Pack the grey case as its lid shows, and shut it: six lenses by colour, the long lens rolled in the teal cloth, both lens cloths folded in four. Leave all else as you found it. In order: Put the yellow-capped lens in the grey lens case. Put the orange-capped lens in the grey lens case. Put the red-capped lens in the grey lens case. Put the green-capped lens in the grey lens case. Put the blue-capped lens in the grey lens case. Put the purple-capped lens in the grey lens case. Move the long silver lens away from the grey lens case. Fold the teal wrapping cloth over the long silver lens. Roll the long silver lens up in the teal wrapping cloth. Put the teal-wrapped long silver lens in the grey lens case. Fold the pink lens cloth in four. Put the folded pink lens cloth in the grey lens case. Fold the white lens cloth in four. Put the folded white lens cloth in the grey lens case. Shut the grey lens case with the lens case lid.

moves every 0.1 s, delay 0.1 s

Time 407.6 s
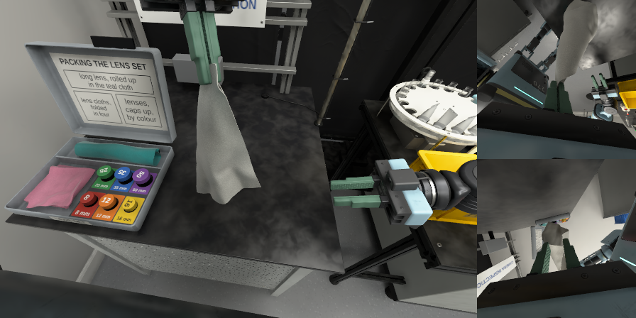C550 R543589302406531512487500401026e638554232 L488535309517585449584515553002e415504296 E508550

L502500500500494500500
hold
L500500500500499500500
hold
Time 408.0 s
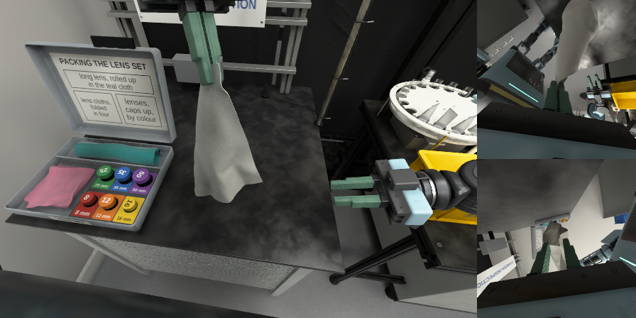C550 R543589302406531512487500401026e638554233 L489535309520584450581515557002e413505296 E508550

hold
hold
hold
hold
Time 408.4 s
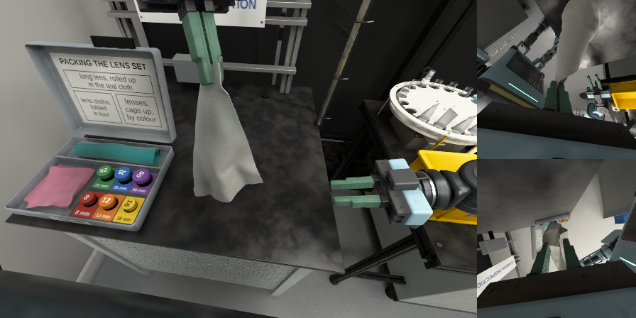C550 R543589302406531512487500401026e638554233 L489535309520585450581515557002e413505296 E508550

hold
hold
hold
hold
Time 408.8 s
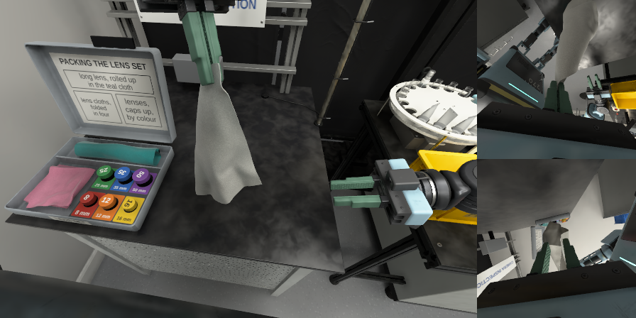C550 R543589302406531512487500401026e638554233 L489535309520585450581515557002e413505296 E508550

hold
hold
hold
hold
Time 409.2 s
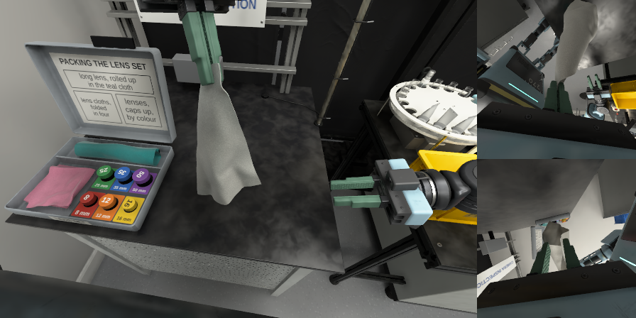C550 R543589302406531512487500401026e638554233 L489535309520585450581515557002e413505296 E508550

hold
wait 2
R496498500500499500500
R492497501
R486494502500498501500e496507509
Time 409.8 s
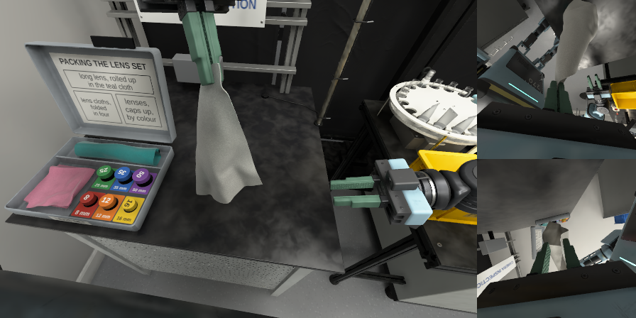C550 R542588302406531511488500401026e637554234 L489535309520585450581515557002e413505296 E508550

R482492502500497501500e495508512
R479492502500497500500e494507515
R478491503500497500500e493505517
R477491503500497501500e492505518
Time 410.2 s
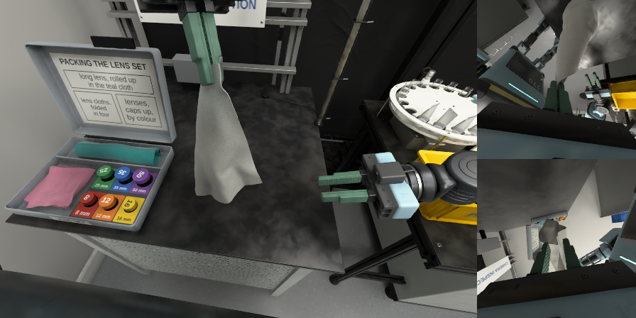C550 R534585303405530508492500400026e634557240 L489535309520585450581515557002e413505296 E508550

R477490503500497501500
R477492502500497501500
R477493503500497500500
R477496503
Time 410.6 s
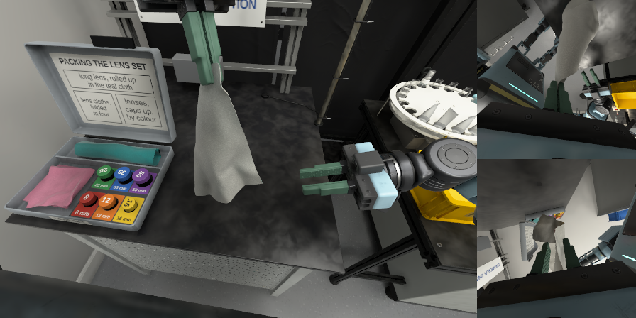C550 R524581304404529503496500400026e630558248 L489535309520585450581515557002e413505296 E508550

R477498502500499500500
R479502501
R482504501
R487504501
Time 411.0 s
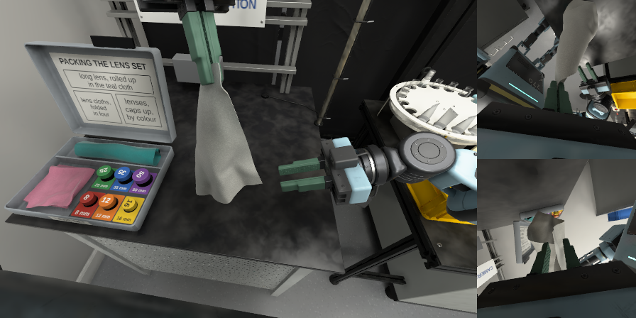C550 R514581305404529502498500400026e626559255 L489535309520585450581515557002e413505296 E508550

R492503500
hold
hold
R500500500
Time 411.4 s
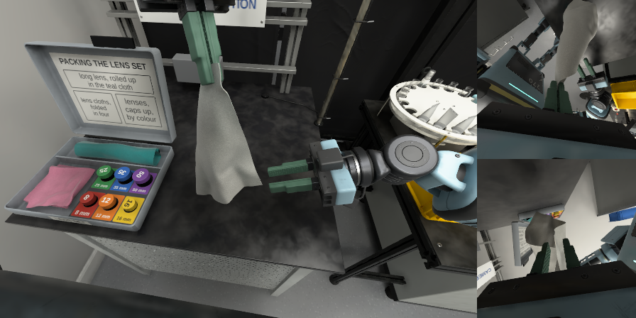C550 R511582305404529502498500400026e625559256 L489535309520585450581515557002e413505296 E508550

hold
hold
hold
hold
R498501501
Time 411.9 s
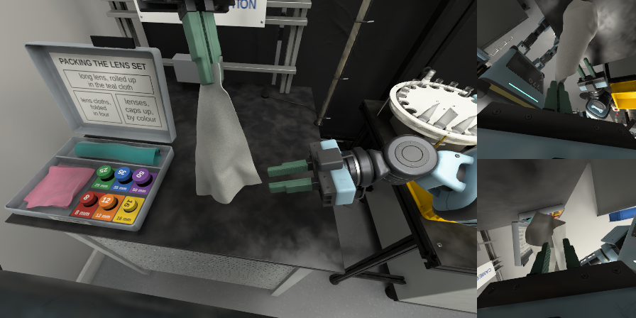C550 R511582305404529502498500400026e625559256 L489535309520585450581515557002e413505296 E508550

R496502502
R493503503
R491503503
R490503502
